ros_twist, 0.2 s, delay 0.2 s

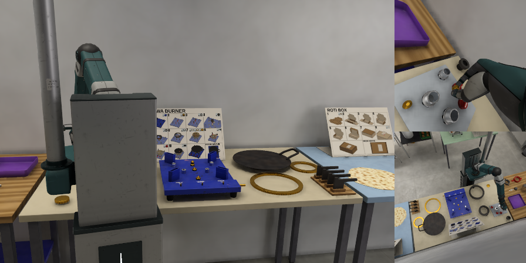R 656 155 904, 1 0 -100, 97 23 1, 4, tips 15 33 124, 16 58 126, 6 45 65. Base. Camera -1115 62 1464, 92 -29 -26, -29 -96 3

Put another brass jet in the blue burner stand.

twist: {linear: {x: -0.109, y: -0.187, z: 0.035}, angular: {x: 0.00, y: -0.04, z: -0.28}}
gripper: {position: 0.000}
thumb: {thumb_x: 0.000, thumb_y: 0.000, thumb_z: 0.000}
index: {index_x: 0.000, index_y: 0.000, index_z: 0.000}
middle: {middle_x: 0.000, middle_y: 0.000, middle_z: 0.000}
cmd_vel: {linear: {x: 0.000, y: 0.000}, angular: {z: 0.00}}
